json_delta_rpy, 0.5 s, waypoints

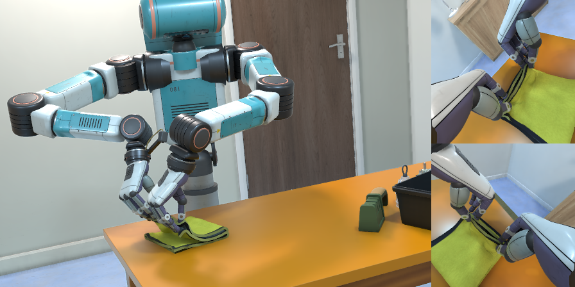R 513 -101 59, 6 44 -89, 76 -60 -25, 0, tips 15 41 123, 21 55 121, 4 49 123, -13 48 120, -28 50 106. L 602 -48 59, -9 24 -97, -11 96 25, 0, tips 17 -38 123, 22 -53 121, 5 -52 125, -13 -48 119, -27 -50 106. Camera 1951 49 507, -98 1 -20, 3 99 -10

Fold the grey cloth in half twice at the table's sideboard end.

{"right": {"position": {"x": 6.5, "y": -13.1, "z": -20.8}, "rotation": {"roll": 3.8, "pitch": 8.5, "yaw": -0.2}, "thumb": {"thumb_x": 2.0, "thumb_y": 20.6, "thumb_z": -9.2}, "index": {"index_x": -0.8, "index_y": -11.0, "index_z": -4.2}, "middle": {"middle_x": 1.1, "middle_y": -6.2, "middle_z": -2.9}, "ring": {"ring_x": 0.0, "ring_y": -0.1, "ring_z": 0.0}, "little": {"little_x": 0.2, "little_y": 0.5, "little_z": 0.5}}, "left": {"position": {"x": 3.8, "y": -6.5, "z": -19.1}, "rotation": {"roll": 8.9, "pitch": -0.3, "yaw": 6.8}, "thumb": {"thumb_x": 0.2, "thumb_y": -20.9, "thumb_z": -9.9}, "index": {"index_x": -1.6, "index_y": 10.7, "index_z": -4.0}, "middle": {"middle_x": -0.4, "middle_y": 9.0, "middle_z": -4.2}, "ring": {"ring_x": 0.0, "ring_y": -0.1, "ring_z": 0.0}, "little": {"little_x": -0.1, "little_y": 0.0, "little_z": 0.0}}}
